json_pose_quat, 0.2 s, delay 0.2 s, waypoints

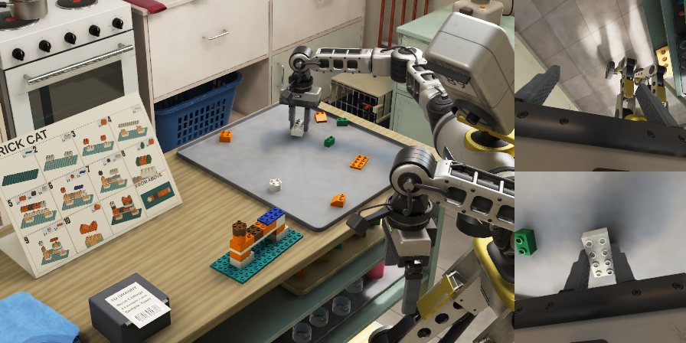R 338 -632 32, 0 0 -100, 93 -37 0, 30. L 319 377 283, 0 0 -100, 0 -100 0, 110. Base. Camera 631 1316 1081, -7 -85 -52, -100 9 0
{"right": {"position": [0.338, -0.632, 0.032], "rotation": [0.001, 0.828, 0.561, 0.000], "gripper": 0.030}, "left": {"position": [0.319, 0.377, 0.283], "rotation": [0.000, -1.000, 0.000, 0.000], "gripper": 0.110}, "base": [0.000, 0.000, 0.000]}

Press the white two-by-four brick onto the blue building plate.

{"right": {"position": [0.354, -0.578, 0.070], "rotation": [-0.002, 0.830, 0.558, 0.001], "gripper": 0.000}, "base": [-0.001, 0.000, 0.000]}
